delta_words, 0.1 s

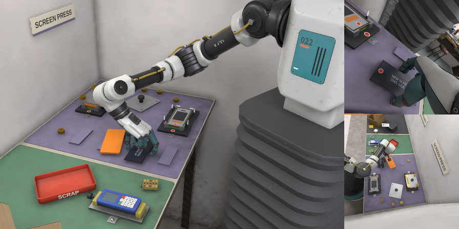R -82 673 925, 1 100 -1, 96 -1 -29, 73, tips 15 3 125, 24 91 126, 6 90 125, -10 40 66, -22 39 60. Base. Camera 687, 2 50 87, 100 -4 0

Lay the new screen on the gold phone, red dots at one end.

R down 2 away 1 tipaway 0 close 16t500504500i500496500m500495500r500499500l501500499 B500500500
